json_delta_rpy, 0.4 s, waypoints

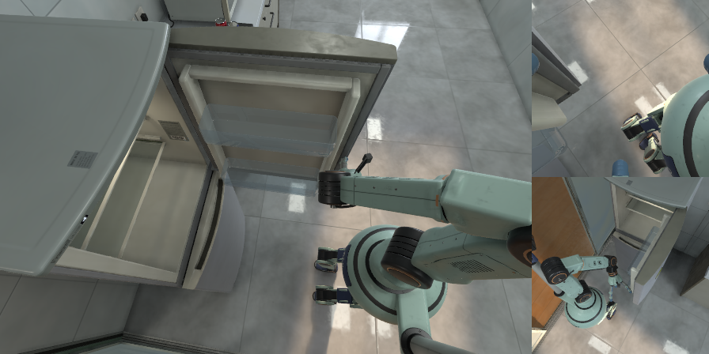R 106 -221 1092, -42 -47 -77, -46 85 -26, 142, tips 0 -80 147, 71 41 147, -71 41 147. Camera 317 145 1810, 10 -44 -89, -99 -14 -4

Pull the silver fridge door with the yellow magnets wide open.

{"arm": {"position": {"x": -1.0, "y": -99.0, "z": -12.5}, "rotation": {"roll": -4.1, "pitch": -13.6, "yaw": 3.0}, "thumb": {"thumb_x": 0.0, "thumb_y": -0.3, "thumb_z": -0.4}, "index": {"index_x": -0.1, "index_y": -0.1, "index_z": 0.1}, "middle": {"middle_x": 0.1, "middle_y": -0.1, "middle_z": 0.1}}}
